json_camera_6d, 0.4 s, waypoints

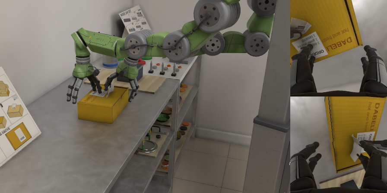R -113 -19 1633, -32 83 45, -90 -41 11, 102, tips 18 -58 147, 18 60 147, -18 59 147, -18 -58 146. L -266 -8 1609, -2 92 40, -64 30 -71, 126, tips 19 74 147, 18 -74 146, -18 -75 146, -18 74 147. Base. Camera 720, 3 -92 -39
{"right": {"position": [-0.113, -0.019, 1.633], "rotation": [-0.281, 0.371, -0.885, -0.903, -0.414, 0.113], "gripper": 0.102, "thumb": [0.018, -0.058, 0.147], "index": [0.018, 0.060, 0.147], "middle": [-0.018, 0.059, 0.147], "ring": [-0.018, -0.058, 0.146]}, "left": {"position": [-0.266, -0.008, 1.609], "rotation": [0.766, 0.274, -0.582, -0.642, 0.296, -0.707], "gripper": 0.126, "thumb": [0.019, 0.074, 0.147], "index": [0.018, -0.074, 0.146], "middle": [-0.018, -0.075, 0.146], "ring": [-0.018, 0.074, 0.147]}, "base": [0.000, 0.000, 0.000]}

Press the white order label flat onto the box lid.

{"right": {"position": [-0.093, -0.001, 1.635], "rotation": [-0.290, 0.371, -0.882, -0.902, -0.414, 0.122], "gripper": 0.099, "thumb": [0.018, -0.058, 0.147], "index": [0.018, 0.058, 0.147], "middle": [-0.018, 0.058, 0.146], "ring": [-0.018, -0.058, 0.146]}, "left": {"position": [-0.265, -0.005, 1.609], "rotation": [0.767, 0.268, -0.582, -0.640, 0.280, -0.715], "gripper": 0.126, "thumb": [0.019, 0.074, 0.147], "index": [0.018, -0.072, 0.147], "middle": [-0.018, -0.070, 0.148], "ring": [-0.018, 0.074, 0.147]}, "base": [0.000, 0.000, 0.000]}
